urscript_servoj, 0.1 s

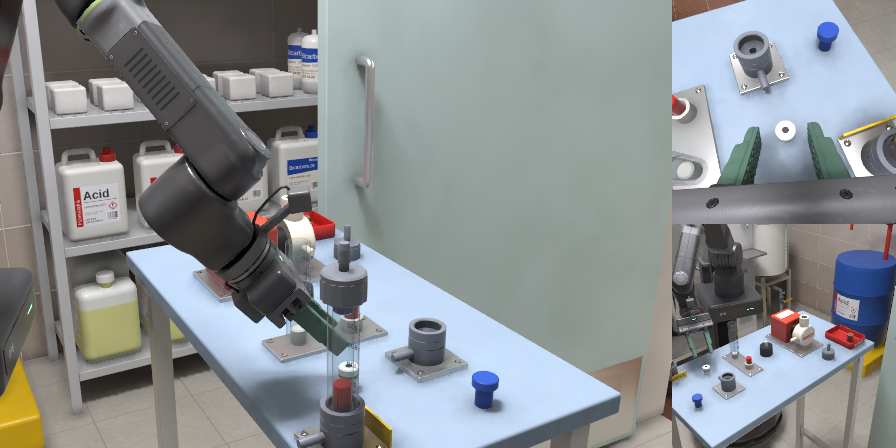R joints 34 42 93 73 26 80, 565 -240 76, 68 3 -73, 5 -100 0, 42. Torso joints 502. Camera 419 -1001 470, 19 93 -32, 98 -19 1
servoj([0.5983, 0.7381, 1.6158, 1.2724, 0.4553, 1.3976])
rq_move(157)
set_torso([0.502])

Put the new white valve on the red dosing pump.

servoj([0.5913, 0.7962, 1.5885, 1.3340, 0.4427, 1.3345])
